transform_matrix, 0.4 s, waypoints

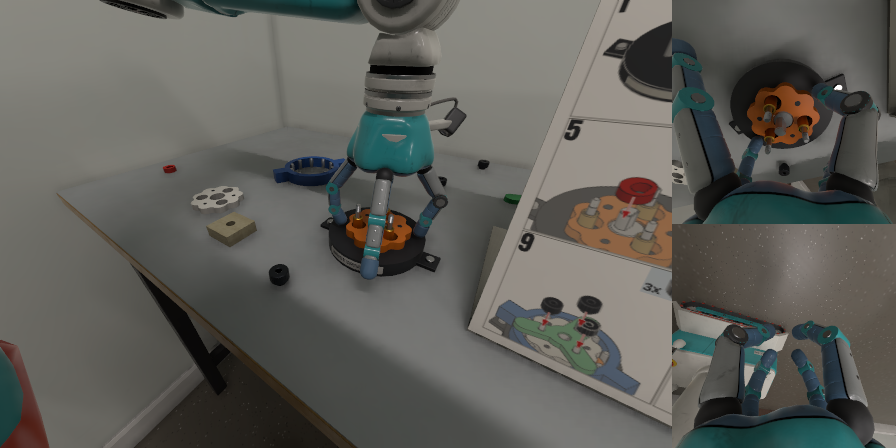R -155 -411 450, -2 0 -100, -89 45 1, 30, tips 0 -22 123, 21 0 123, 0 22 123, -21 0 123. L 384 146 854, 1 2 -100, 33 -94 -1, 81, tips 0 47 123, 96 0 109, 0 -47 123, -93 0 112. Base. Head 34 34. Camera 150 50 1020, 68 47 -57, 56 -83 0
right matrix: -0.446 -0.895 -0.015 -0.155 -0.895 0.446 0.000 -0.411 0.007 0.013 -1.000 0.450; gripper: 0.030; thumb: 0.000 -0.022 0.123; index: 0.021 0.000 0.123; middle: 0.000 0.022 0.123; ring: -0.021 0.000 0.123
left matrix: 0.943 0.333 0.006 0.384 0.333 -0.943 0.017 0.146 0.011 -0.014 -1.000 0.854; gripper: 0.081; thumb: 0.000 0.047 0.123; index: 0.096 0.000 0.109; middle: 0.000 -0.047 0.123; ring: -0.093 0.000 0.112
base: 0.000 0.000 0.000
head: 0.600 0.601

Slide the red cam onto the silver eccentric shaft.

right matrix: -0.446 -0.895 -0.016 -0.155 -0.895 0.446 0.000 -0.411 0.007 0.014 -1.000 0.450; middle: 0.000 0.021 0.124
left matrix: 0.959 0.284 0.008 0.383 0.283 -0.959 0.016 0.162 0.012 -0.013 -1.000 0.906; gripper: 0.042; thumb: 0.000 0.026 0.123; middle: 0.000 -0.027 0.123; ring: -0.096 0.000 0.109
head: 0.598 0.601
